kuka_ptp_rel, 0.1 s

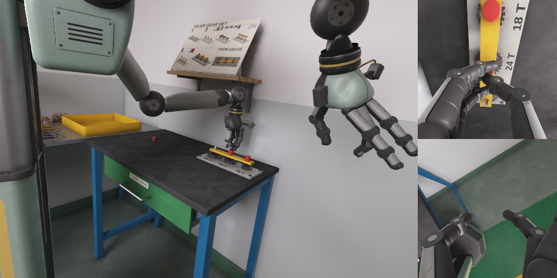R joints 119 87 -115 127 -74 -14 -137, 477 -426 1066, 42 -3 -91, -9 -100 -1, 50, tips 0 -35 145, 23 102 129, 0 33 147, -23 103 129. L joints 30 -7 -8 75 -12 -104 41, 624 109 881, 3 0 -100, -94 -33 -3, 0, tips 0 0 142, 23 6 142, 0 -11 149, -23 4 142. Torso joints 815. Base. Camera 36 -644 1153, 51 82 -25, 86 -49 11

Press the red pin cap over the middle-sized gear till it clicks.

R: GRIP(49.8)
L: PTP_REL {A1 -0.05, A2 0.06, A3 -0.06, A4 -0.27, A5 0.02, A6 0.32, A7 0.02}
L: GRIP(0.2)
L: SET_thumb({thumb_x 0.0, thumb_y 2.2, thumb_z 0.6})
L: SET_middle({middle_x 0.0, middle_y -1.7, middle_z 0.7})
